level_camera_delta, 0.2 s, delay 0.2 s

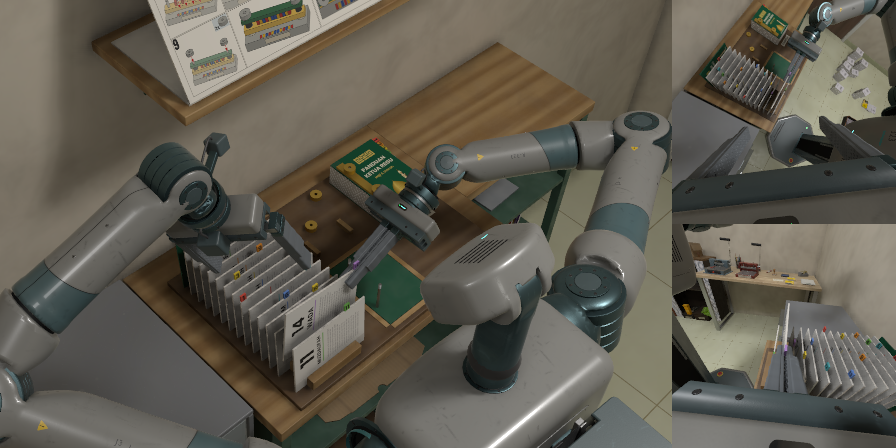R 84 1335 1080, -63 44 -64, -69 4 72, 3. L -61 1094 913, 37 89 26, 93 -33 -18, 128. Base. Camera 1512, 3 74 67, 100 -5 0

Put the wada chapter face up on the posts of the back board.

R502420523464517513497 L500500500 B500500500
